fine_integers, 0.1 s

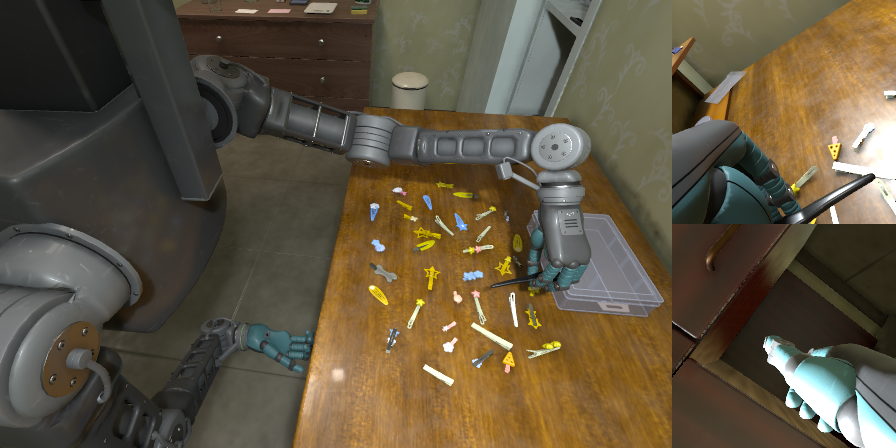R 193 34 616, 71 0 71, 71 0 -71, 0, tips 65 95 80, 23 81 105, 4 85 111, -13 79 105. L 629 52 853, 1 1 -100, -16 99 0, 7, tips 15 -33 124, 21 -55 126, 4 -55 125, -13 -52 122. Base. Camera 328 -362 1355, -8 72 -69, 100 10 -2
19345,3435,61623,-6119,6168,-14820,0,6467,9531,8020,2309,8059,10485,441,8464,11122,-1298,7887,10543,62923,5248,85260,-2564,31250,75,698,1478,-3307,12397,2149,-5459,12554,379,-5550,12505,-1253,-5188,12214,0,0,0

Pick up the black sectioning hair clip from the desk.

18836,3534,61562,-6137,6221,-14787,0,6466,9532,8022,2309,8073,10458,439,8451,11117,-1295,7873,10539,62535,5323,85084,-2569,31271,80,0,1533,-4716,11971,2058,-4548,12211,424,-5209,12323,-1253,-4888,12114,-3719,165,809
